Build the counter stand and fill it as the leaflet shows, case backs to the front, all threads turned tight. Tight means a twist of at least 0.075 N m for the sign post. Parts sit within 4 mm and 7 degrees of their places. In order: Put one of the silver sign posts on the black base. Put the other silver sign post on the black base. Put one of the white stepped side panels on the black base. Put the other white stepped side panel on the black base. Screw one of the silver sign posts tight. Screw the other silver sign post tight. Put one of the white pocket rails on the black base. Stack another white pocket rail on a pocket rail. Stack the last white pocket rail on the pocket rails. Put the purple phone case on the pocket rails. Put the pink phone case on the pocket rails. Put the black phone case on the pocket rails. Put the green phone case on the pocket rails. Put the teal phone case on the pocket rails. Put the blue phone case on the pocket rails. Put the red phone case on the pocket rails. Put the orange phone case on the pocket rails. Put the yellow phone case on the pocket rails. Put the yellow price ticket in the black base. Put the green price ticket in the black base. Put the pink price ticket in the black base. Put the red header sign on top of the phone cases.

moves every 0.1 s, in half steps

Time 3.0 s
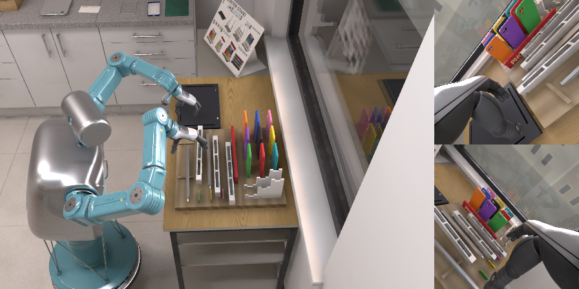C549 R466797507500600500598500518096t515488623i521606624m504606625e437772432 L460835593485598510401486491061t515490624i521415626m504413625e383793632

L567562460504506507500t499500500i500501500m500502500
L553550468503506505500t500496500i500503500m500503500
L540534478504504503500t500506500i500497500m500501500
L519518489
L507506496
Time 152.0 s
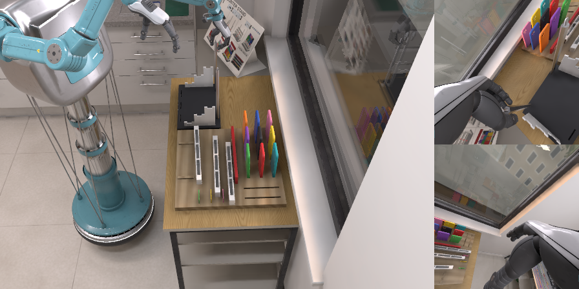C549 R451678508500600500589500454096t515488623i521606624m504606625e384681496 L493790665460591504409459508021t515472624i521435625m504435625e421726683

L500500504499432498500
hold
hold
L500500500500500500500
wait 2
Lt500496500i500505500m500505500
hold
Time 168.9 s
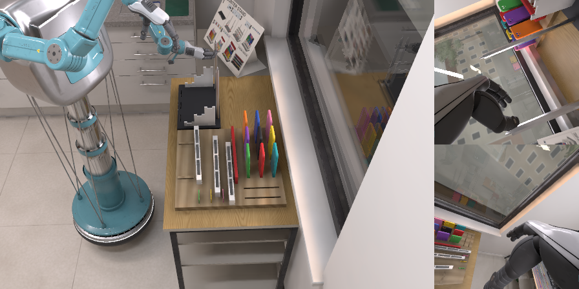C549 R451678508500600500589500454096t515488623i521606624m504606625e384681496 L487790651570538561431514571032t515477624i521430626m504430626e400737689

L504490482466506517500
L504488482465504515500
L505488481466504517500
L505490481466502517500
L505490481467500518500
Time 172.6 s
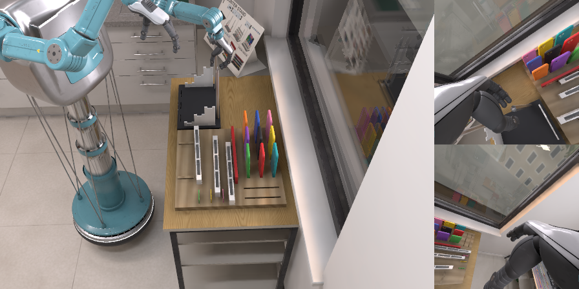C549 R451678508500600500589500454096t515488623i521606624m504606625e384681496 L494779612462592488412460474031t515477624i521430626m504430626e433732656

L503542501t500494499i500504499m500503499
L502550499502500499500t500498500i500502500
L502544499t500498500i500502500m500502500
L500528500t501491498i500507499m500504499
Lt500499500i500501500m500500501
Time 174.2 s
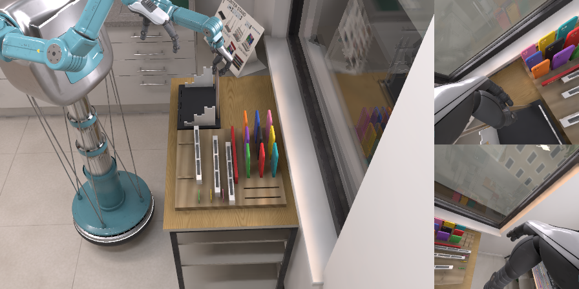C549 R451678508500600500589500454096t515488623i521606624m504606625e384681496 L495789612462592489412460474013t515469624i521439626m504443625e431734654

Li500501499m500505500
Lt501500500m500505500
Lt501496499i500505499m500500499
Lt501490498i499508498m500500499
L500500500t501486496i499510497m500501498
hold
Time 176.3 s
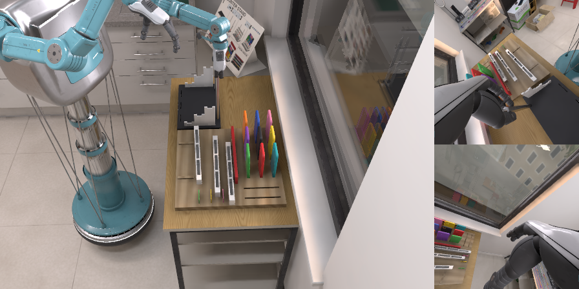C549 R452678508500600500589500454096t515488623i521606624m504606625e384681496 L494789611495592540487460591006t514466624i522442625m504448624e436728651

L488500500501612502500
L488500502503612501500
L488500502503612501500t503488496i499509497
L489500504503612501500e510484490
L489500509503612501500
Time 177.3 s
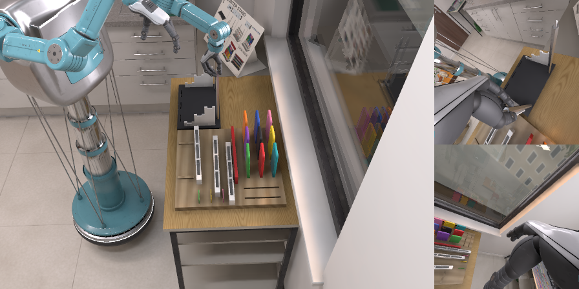C549 R452678508500600500589500454096t515488623i521606624m504606625e384681496 L493790612539591488588459475007t515468624i522443625m504449624e440722648

hold
L495500503502504499500
hold
hold
L497500502t501493498i499504499
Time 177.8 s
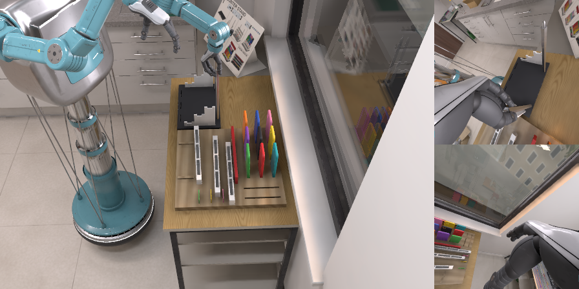C549 R452678508500600500589500454096t515488623i521606624m504606625e384681496 L493790612537591484584460464007t515468624i522443625m504449624e440722648

L497502502502496499500t500499500i500499500
L498502501502490499500t500501500m500499500
L498502501501478497500t500502500i500498500m500498500
L498500497501442497500t500502500i500498500m500497500
L499500494500406500500t500502500i500497500m500496500
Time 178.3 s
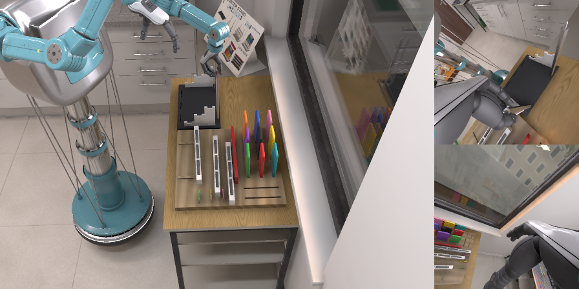C549 R451678508500600500589500454096t515488623i521606624m504606625e384681496 L493790612541591496591459490012t515471624i522441625m504447624e440723648

L501500493500388500500t500504500i500494500m500489501
L502500492500386500500t500503500m500489501
L503500494500386500500t500501500
L506502494500386500500t500498500i499499500e495504507
L508500493500386500500t500497500e493504513
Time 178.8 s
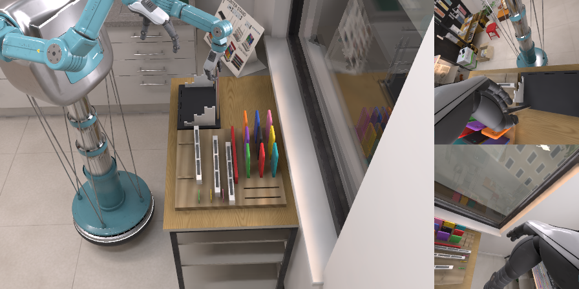C549 R451678508500600500589500454096t515488623i521606624m504606625e384681496 L493790612524591533556459572023t515473625i521435625m504436625e439725646

L509500495499386498500e493508520
L508500498499386498500
L508500502500386500500
L508500502500386500500
L508500502500386500500
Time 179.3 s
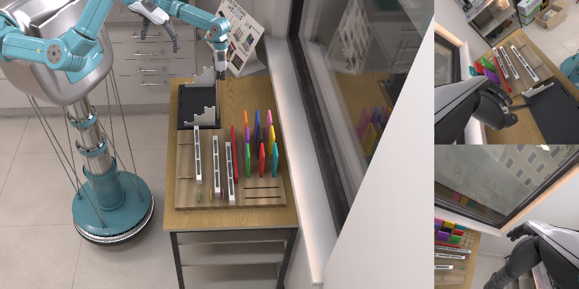C549 R451678508500600500589500454096t515488623i521606624m504606625e384681496 L494790612485591538467459585021t515471625i521435625m504435625e437728651

L507500505499386498500
L506500506499386498500
L504500507497384499500
L504500507498384501500
L502500508500386500500
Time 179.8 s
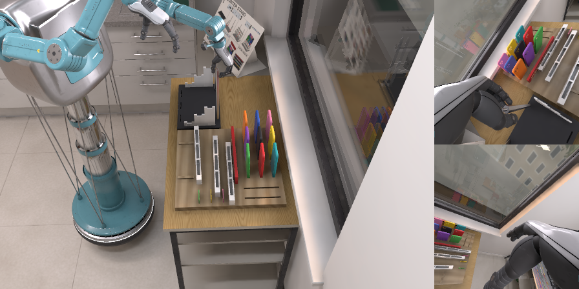C549 R451678508500600500589500454096t515488623i521606624m504606625e384681496 L494790612460591506410459515021t515471625i521435625m504435625e433732656

L499500507500394500500
L500500504500430500500
L500500500500472500500
hold
hold
hold
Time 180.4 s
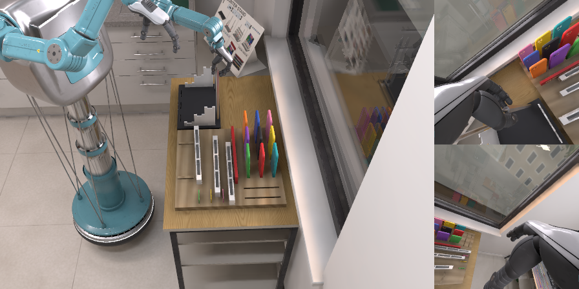C549 R451678508500600500589500454096t515488623i521606624m504606625e384681496 L494790612461591490411460478021t515471625i521435625m504435625e432734655

Lt500495500i500505500m500504500
hold
Lt500495500i500505500m500504500
Lt500495500i500501500m500504500
Lt500500499m500504501
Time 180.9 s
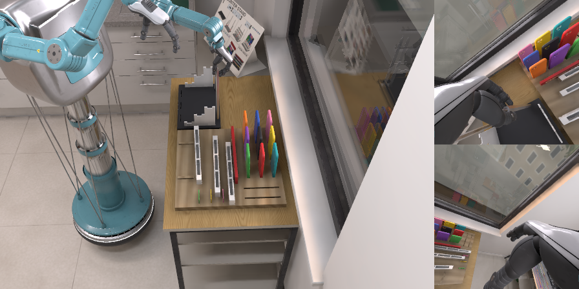C549 R451678508500600500589500454096t515488623i521606624m504606625e384681496 L494790612461591490411460478012t515467625i521438626m504441625e432734655

Lm500505500
Lt500501500m500505500
Lm500506499
Li500502500m500503500
Lt501495498i500505498m500500499
Lt501492498i500506498m500500499
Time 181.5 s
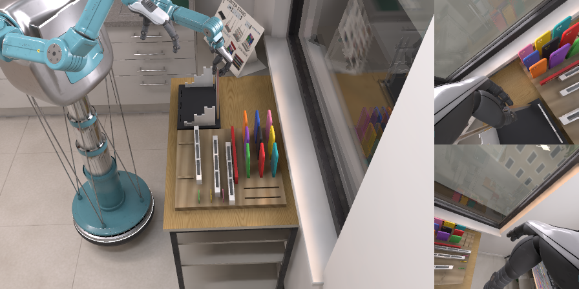C549 R451678508500600500589500454096t515488623i521606624m504606625e384681496 L494790612461591490411460478008t515466624i521440625m504446625e432734655

Lt501492498i500506498m500501499
L500500500t501493498i500506498m500502499
L500500500500502500500t501492498i499507498m501503499
L500500500500506500500
L500500500500512500500i499508498
L501500497500520500500
L501500497500528500500
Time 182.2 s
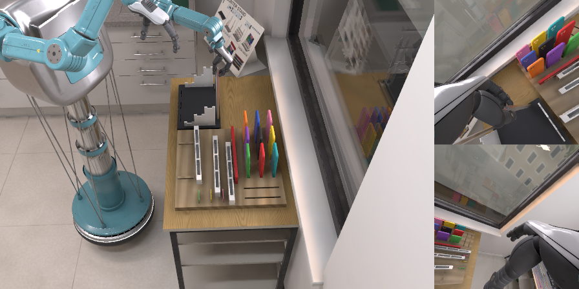C549 R451678508500600500589500454096t515488623i521606624m504606625e384681496 L494790612461592493409460486007t515466624i521440626m505448624e432734655

L500500496500550500500
L499500494501582502500t501491497
L497500490501602502500
L495500491501610502500i500509497
L493500492499612503500
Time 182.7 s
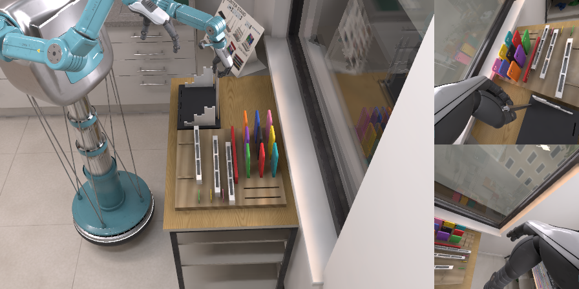C549 R452678508500600500589500454096t515488623i521606624m504606625e384681496 L495790612466591522422460549007t515465624i521440626m505448624e434731655

L492500493499612503500t501490497i499510497
L490500494500612500500t501489497
L488500495500612500500
L487500498501610502500
L487500501503610501500
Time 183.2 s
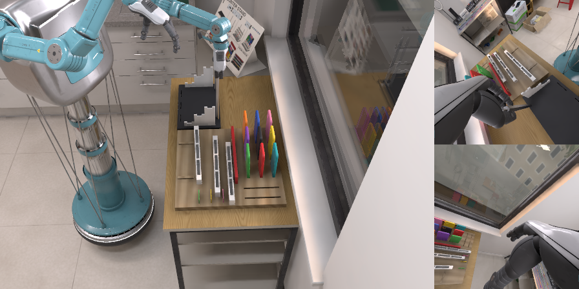C549 R452678508500600500589500454096t515488623i521606624m504606625e384681496 L494790611500592540499460592007t514465624i521440626m505448624e437727650

L487500501503612501500
L486500503503612501500
L488500507503612501500e511484487
L489500509503612501500
L490500510503610501500
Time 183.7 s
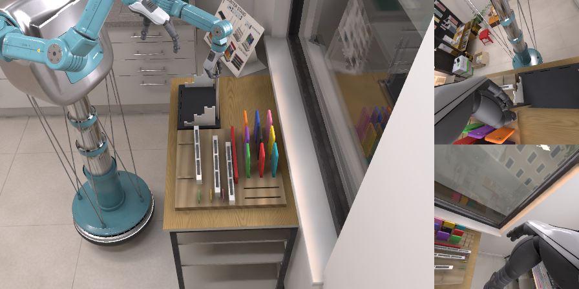C549 R452678508500600500589500454096t515488623i521606624m504606625e384681496 L494790611534591522576459550007t514466624i521441626m505448624e440724647

L492500511503610501500
L495500512504612500500
L496498514503612498500
L497498511502588499500
L498500508503544501500
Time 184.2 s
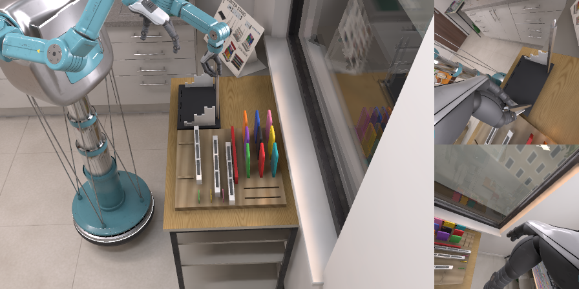C549 R452678508500600500589500454096t515488623i521606624m504606625e384681496 L493790612538591486585459468007t515466624i521441626m505448624e440722648

L498500505502512499500
hold
hold
Lt501490497i500507498
L498498505500494500500t500497499i500502499m500501500
L498498505500488500500t500501500i500499500m500499500
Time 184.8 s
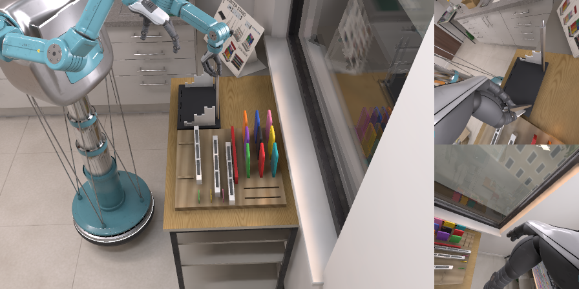C549 R452678508500600500589500454096t515488623i521606624m504606625e384681496 L493790612537591484584459464008t515467624i521441626m505448624e440722648

L497498504502476499500t500501500i500499500m500498500
L497498499502442499500t500501500i500498500m500497500
L498500497502408499500t501502500i500497500m500497500
L500500496500390500500t501504500i500495500m500492500
L502500495500384500500m500488501
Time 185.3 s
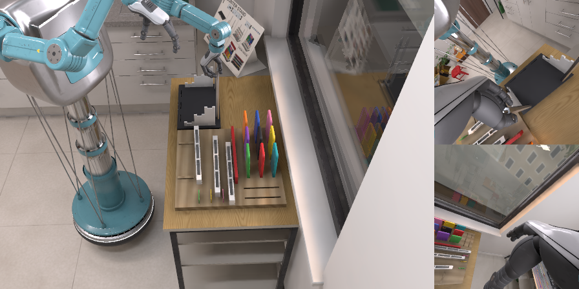C549 R451678508500600500589500454096t515488623i521606624m504606625e384681496 L493790612540591507590459516016t515471625i521437626m505444624e440724646

L503500494500384500500i500498500e497504506
L503500494500386500500t500499500m500496501
L506500494500388500500
L507500496500388500500
L508500498500386500500
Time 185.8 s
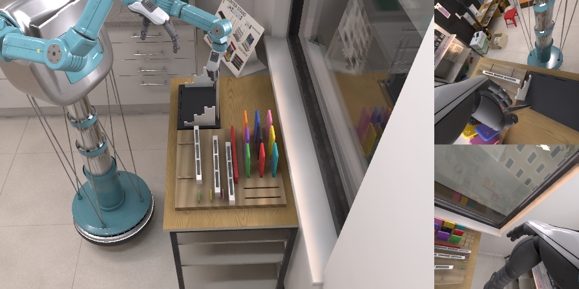C549 R451678508500600500589500454096t515488623i521606624m504606625e384681496 L493790611515591538533459585022t515472625i521435626m505435626e438726648

L509500500500386500500
L509500500500388500500
L508500502499388498500
L507500505499386498500
L506500506499386498500
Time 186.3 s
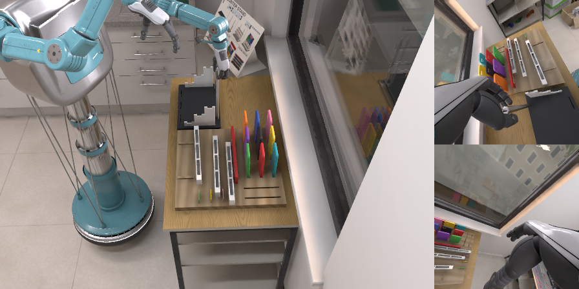C549 R451678508500600500589500454096t515488623i521606624m504606625e384681496 L494790612476591533445459573022t515472625i521435626m505435626e435729654

L506500506500386500500
L504500507498386501500e491508512
L501500506498386501500
L500500509500394500500
L500502504500432500500
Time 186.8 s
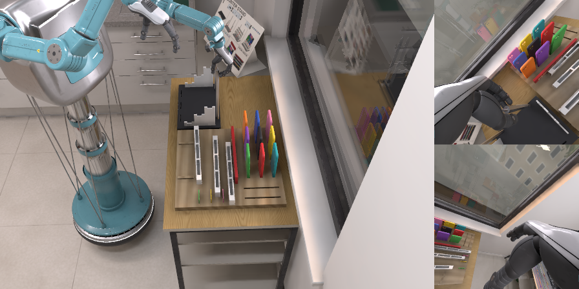C549 R451678508500600500589500454096t515488623i521606624m504606625e384681496 L494790612459591496409459493022t515472625i521435626m505435626e433732656

hold
L502500499500496500500
L500500500
hold
Lt500493500i500506500m500506500
hold
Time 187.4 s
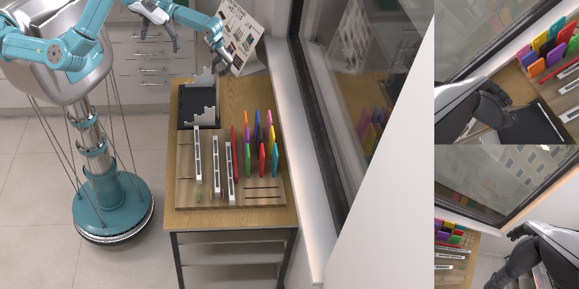C549 R451678508500600500589500454096t515488623i521606624m504606625e384681496 L494790612460591492410459482019t515470625i521436626m505436626e432733655

Lt500494500i500506500m500506500
Lt500499499i500501499m500506499
Lm500506499
Lm500505500
Lm500504500
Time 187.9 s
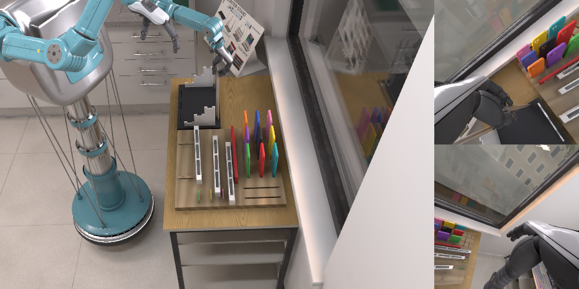C549 R451678508500600500589500454096t515488623i521606624m504606625e384681496 L494790612460591492410459482011t515467624i521438626m505445625e432733655

Lt501498500i500502500m500499500
Lt501493499i500505499m500500499
Lt501490498i500507498m500501499
hold
L500500500500502500500i499508498m500503499
L502500499500506500500
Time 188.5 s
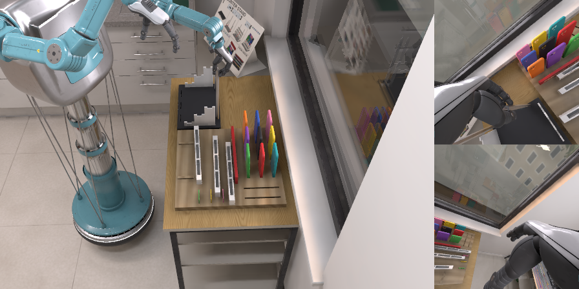C549 R451678508500600500589500454096t515488623i521606624m504606625e384681496 L494790612460591492410460483008t515465624i522438626m505447625e432733656

L501500497500512500500
L501500497500520500500t501491497
L501500497500528500500
L500500496500554500500
L498500492501588502500t501490497i500508497
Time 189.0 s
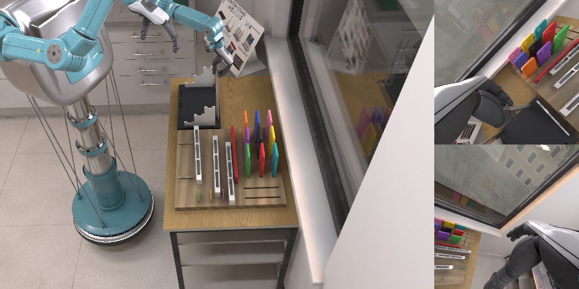C549 R451678508500600500589500454096t515488623i521606624m504606625e384681496 L494790612460592499408460499007t515465624i521439626m504448624e433732656

L497500490501612502500i500509497
L495500491501622502500
L492498493500624500500t501490497
L489498492500624500500t501489497
L488500495501624502500
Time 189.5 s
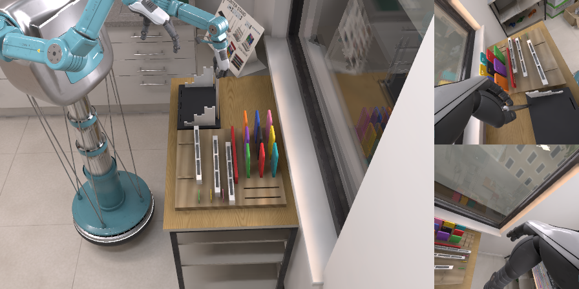C549 R452678508500600500589500454096t515488623i521606624m504606625e384681496 L494790612483592536460460582006t515465624i522439625m504448625e436728654

L489500497501624502500t502488496i499510497m500502499
L487500498501624502500
L487500501503624501500
L486498503503624501500i499509497
L488498507503624501500
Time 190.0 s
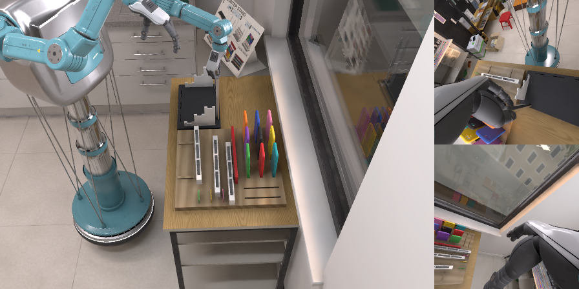C549 R452678508500600500589500454096t515488623i521606624m504606625e384681496 L494790612525591532555459573006t515465624i522440625m504448624e439725648

L489498509503624501500
L491498509503624501500
L492498511503624501500
L495498512503624501500e503486514
L497498511502598499500
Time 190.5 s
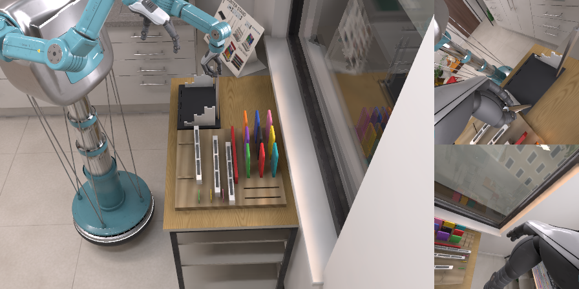C549 R452678508500600500589500454096t515488623i521606624m504606625e384681496 L494790612540591492590459483006t515466624i522440625m504449624e440722647

L495498507502550499500
L496498505
hold
hold
L496498505502496499500t500493498i499504499m500501500
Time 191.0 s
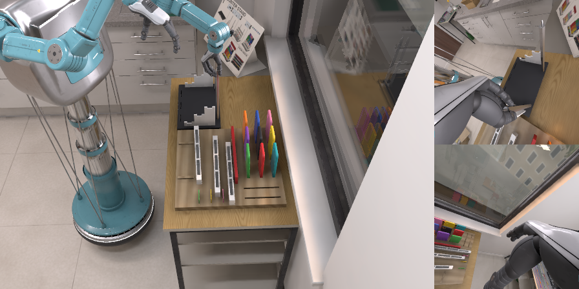C549 R452678508500600500589500454096t515488623i521606624m504606625e384681496 L494790612537591483584459463006t515466624i522441625m504449624e440722648

L496500505502494499500t500499500i500501500m500499500
L495500503500488500500t500501500i500499500
L497500502499476498500t500501500i500498500m500498500
L497500499501442497500t500501499i500497500m500497500
L498500497502410499500t500501499i500497500m500496500
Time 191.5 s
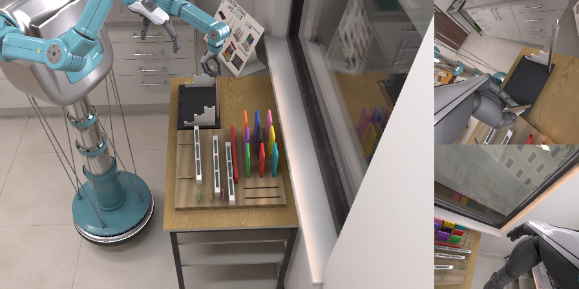C549 R451678508500600500589500454096t515488623i521606624m504606625e384681496 L493790612540591492589459482012t515470625i522439625m504447624e440722648

L499500494500392500500t500504499i500496500m500490500
L502500492500388500500i500498500m500490501
L505500493500388500500t501503500m500492501
L506500494500388500500t501500501
L506500494500388500500t500498501
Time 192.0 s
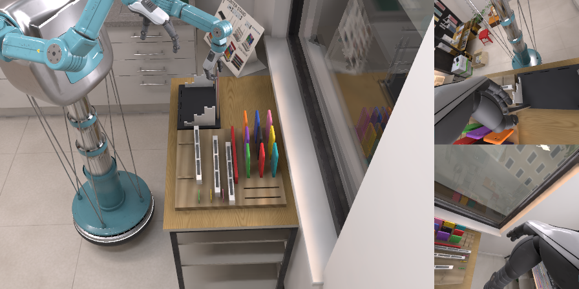C549 R451678508500600500589500454096t515488623i521606624m504606625e384681496 L493790612529591529564459564023t515474624i522435625m504436625e439725647

L507500496500388500500e495506519
L508500498500388500500t500498500e490506524
L509500500499388498500e491508525
L509500500499388498500
L506500503500388500500
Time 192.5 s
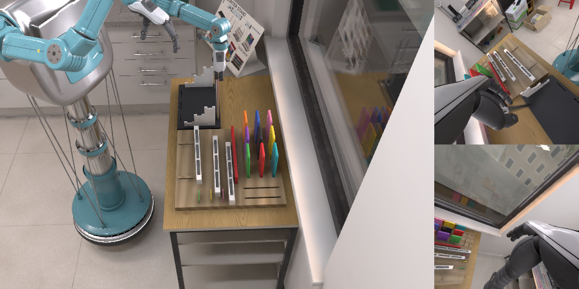C549 R451678508500600500589500454096t515488623i521606624m504606625e384681496 L494790612491591540480459589021t515471625i522435625m504435625e437727652

L506498503498388501500
L507500505499388498500
L506500506499388498500
L504500507500388500500
L502500508500388500500
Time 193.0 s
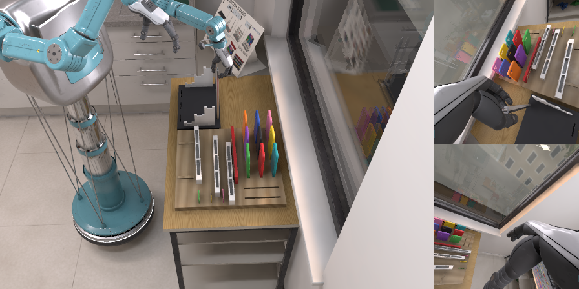C549 R451678508500600500589500454096t515488623i521606624m504606625e384681496 L494790612462591514414459531021t515471625i522435625m504435625e434730656

L501502506500394500500
L500500504499432498500
hold
L500500500500496500500
hold
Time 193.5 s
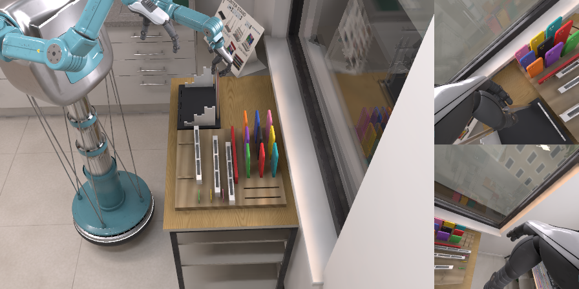C549 R451678508500600500589500454096t515488623i521606624m504606625e384681496 L494790612460592493410460485021t515471625i522435625m504435625e432733656

hold
Lt500494500i499505500m500504500
hold
Li500505500m500504500
Lt500499500i500501500m500505500
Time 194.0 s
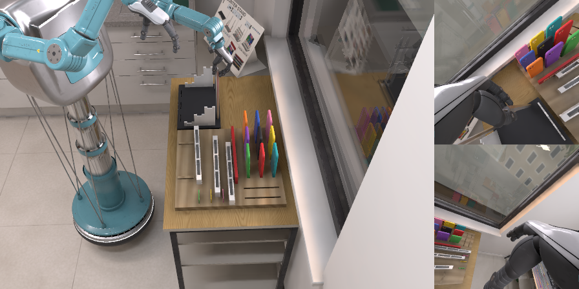C549 R451678508500600500589500454096t515488623i521606624m504606625e384681496 L494790612460591493410460485013t515467625i521439626m504440625e432733655

hold
Lm500505500
Lm500505500
Lm500505500
Lm500505500
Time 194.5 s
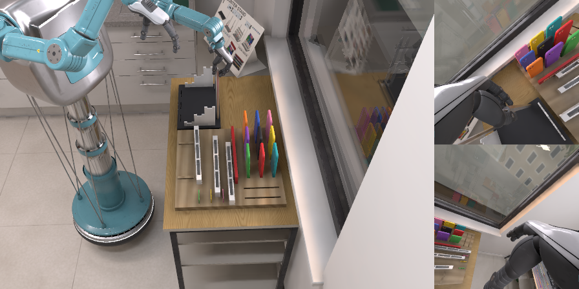C549 R451678508500600500589500454096t515488623i521606624m504606625e384681496 L494790612460591493410460485010t515468625i521439626m504446626e432733655

Lt500493498i500505498m500500499
Lt501488497i500508498m500500499
hold
Lm500501499
L500500500500502500500t501491497i499508497m500502499
L502500499500506500500
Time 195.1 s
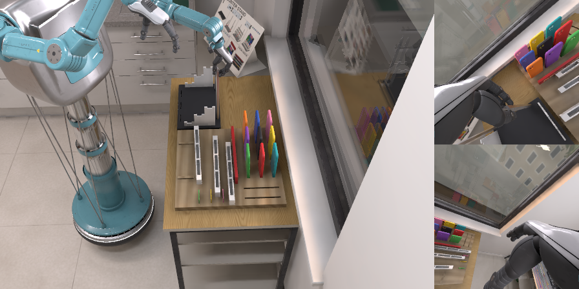C549 R451678508500600500589500454096t515488623i521606624m504606625e384681496 L494790612461592494409460486007t515465624i521439626m504447624e432733656

L502500499498512501500
L501500497498520501500
L501500497501528502500
L500500496501552502500
L498500492501588502500
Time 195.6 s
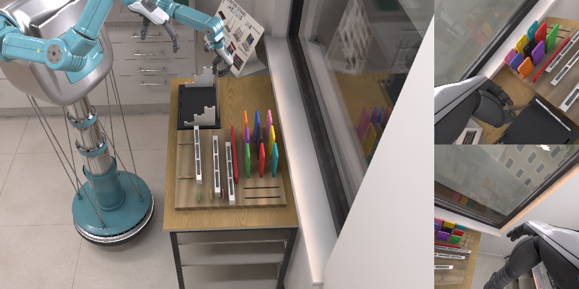C549 R451678508500600500589500454096t515488623i521606624m504606625e384681496 L494790612460591507410459516007t515465624i521439625m504447624e433732656

L497500490500612500500
L495500491500622500500
L492500493501622502500
L490500494501622502500i500509498
L488500495501622502500t502490497i500509497
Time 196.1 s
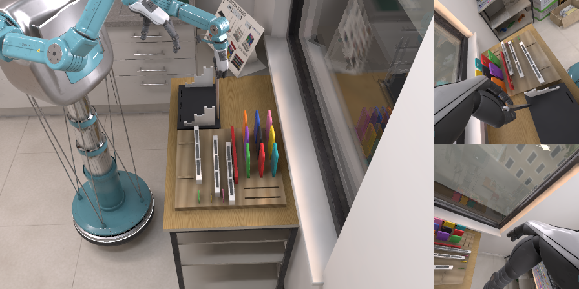C549 R452678508500600500589500454096t515488623i521606624m504606625e384681496 L494790612487591539471459587007t515465624i521440626m504447624e436728653

L486500496501622502500t502488497i499510497
L486500499501622502500t502487496i499510496
L486498503503624501500
L487500505503624501500t503487496
L488500507503622501500
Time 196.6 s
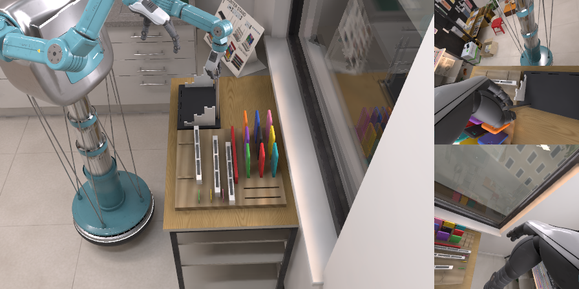C549 R452678508500600500589500454096t515488623i521606624m504606625e384681496 L494790612526591532556459572006t514465624i521440625m504447624e439725647

L489498509503622501500
L490498510503622501500e506486503
L492498511503622501500
L494498515502622499500
L495498512502596499500
